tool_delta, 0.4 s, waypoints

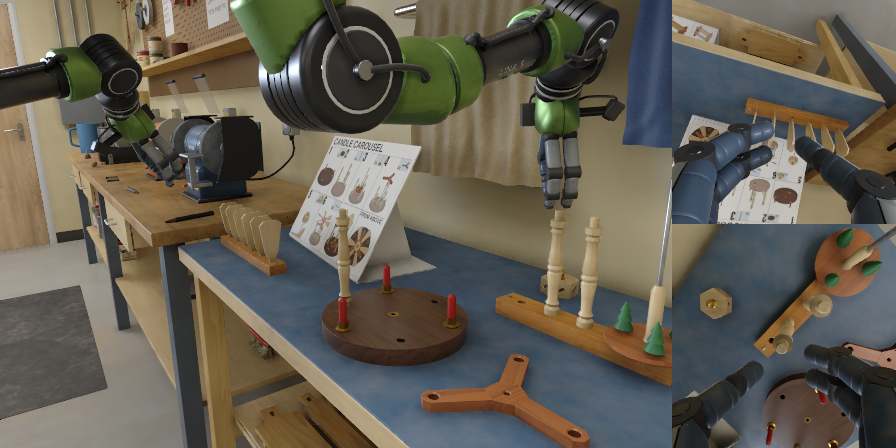R 315 143 714, 8 100 6, -16 7 -98, 34, tips 0 -26 145, 12 25 147, -12 25 147. L -328 129 941, 33 87 37, -71 -3 70, 17, tips 0 18 146, 12 -17 146, -12 -17 146. Base. Camera 361, -1 24 97, 100 3 0

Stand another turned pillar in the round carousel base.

R511496528492493507501t500499500i500501500m500501500 L500500500500500500501t500500500i500500500m500500500 B500500500
